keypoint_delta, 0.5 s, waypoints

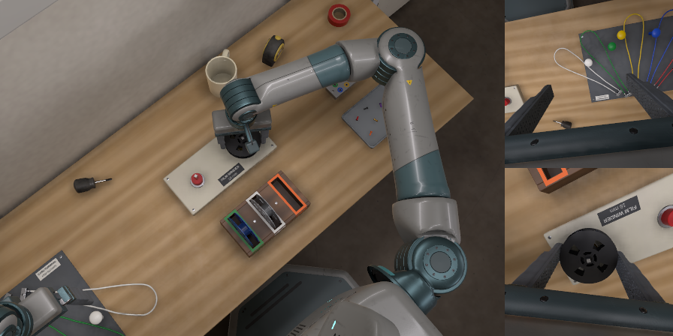R -19 1211 414, 0 100 0, -99 0 -14, 91. L -354 957 -22, 0 100 0, -78 0 -63, 128. Base. Camera 1265, 0 96 27, 100 0 0

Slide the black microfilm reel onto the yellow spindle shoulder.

R500500499516499503484500498 L528514522527500523471500478
